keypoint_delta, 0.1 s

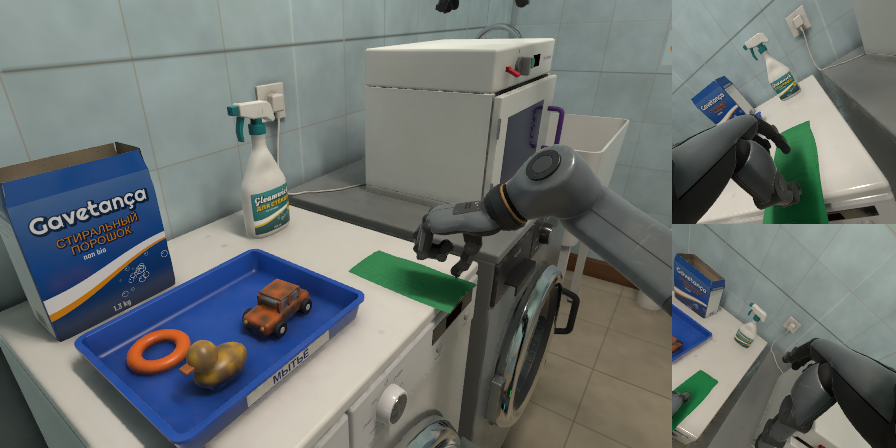R 219 -21 724, 0 100 0, -77 0 63, 96, tips 17 -13 122, 29 106 123, 6 107 125, -18 107 121. L 149 352 594, -17 97 17, 90 22 -37, 27, tips 17 -16 123, 26 -75 125, 6 -44 73, -13 -40 66. Camera 396, -2 43 90, 100 4 0

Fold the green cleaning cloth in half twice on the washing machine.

R499500500 L536506486480498522471485513t500500500i500498500m500500502r500501501
